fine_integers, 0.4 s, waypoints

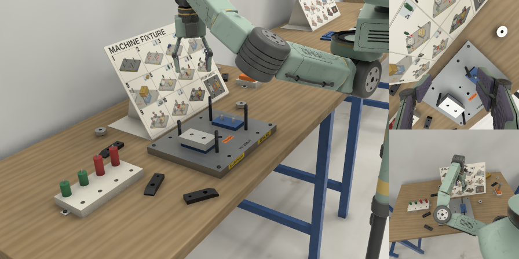R 665 89 190, 0 0 -100, -88 -48 0, 78. Base. Camera 146 1149 581, 40 -80 -45, -91 -42 -6
66501,8929,18999,-27050,15959,58,7775,0,0,0

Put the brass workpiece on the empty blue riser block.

66490,8918,19008,-27049,15958,55,7775,-541,-7676,-551
